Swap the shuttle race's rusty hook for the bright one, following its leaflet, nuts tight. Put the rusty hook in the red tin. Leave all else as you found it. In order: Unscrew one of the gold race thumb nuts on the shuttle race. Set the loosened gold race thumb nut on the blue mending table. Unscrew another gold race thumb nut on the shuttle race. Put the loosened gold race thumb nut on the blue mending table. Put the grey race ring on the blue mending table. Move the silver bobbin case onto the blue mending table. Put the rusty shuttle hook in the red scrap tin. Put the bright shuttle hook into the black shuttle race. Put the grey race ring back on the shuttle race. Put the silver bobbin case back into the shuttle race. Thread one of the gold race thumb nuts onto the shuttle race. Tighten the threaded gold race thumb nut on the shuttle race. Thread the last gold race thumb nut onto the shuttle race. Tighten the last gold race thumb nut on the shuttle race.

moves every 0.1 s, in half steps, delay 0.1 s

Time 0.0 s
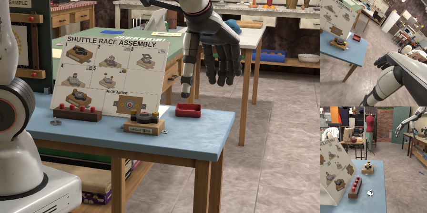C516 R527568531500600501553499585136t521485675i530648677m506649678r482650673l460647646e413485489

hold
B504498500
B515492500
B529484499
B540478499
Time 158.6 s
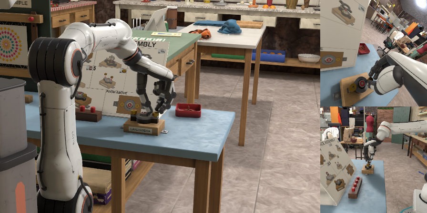C516 R498611623506600503589494546014t525548677i533583677m508584677r486561579l468559572e444551500

R496428490500486503500t497482500i500519501m501518501r500497510l501498505
R492424483498478504500t498483500i500518500m501517500l501498507
R486430472497470506500r500500505l501499506
R482446465497462506500t499494500m500506500r500500503
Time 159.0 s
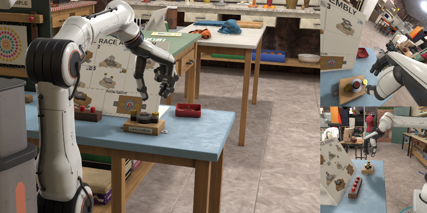C516 R497597621504600503583495555053t522529677i533603678m509603678r486557589l469557579e443551498

R483468467497464506500r500500503
R488488475497470503500l501500501
R494500487497482503500r500500502l501500501
hold
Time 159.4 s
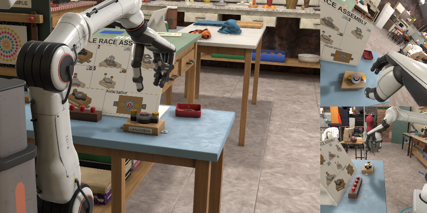C516 R493589614501600501566499575065t521523677i533609678m509609678r486557593l470556584e440552492

R501500499
R501498499500500500500
hold
hold
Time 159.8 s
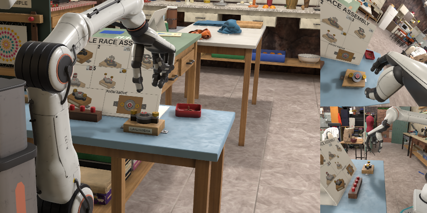C516 R493589613500600500564500577065t521523677i533609678m509609678r486558594l470556585e440552492

hold
hold
hold
hold
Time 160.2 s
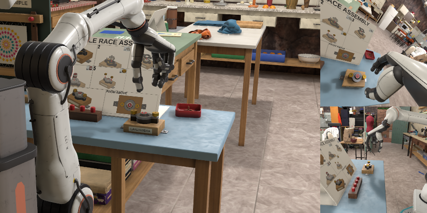C516 R493589613500600500564500577065t521523677i533609678m509609678r486558594l470556585e440552492

hold
hold
hold
hold
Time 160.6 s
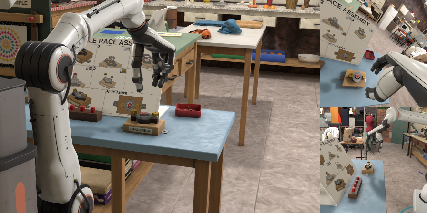C516 R493589613500600500564500577065t521523677i533609678m509609678r486558594l470556585e440552492

done
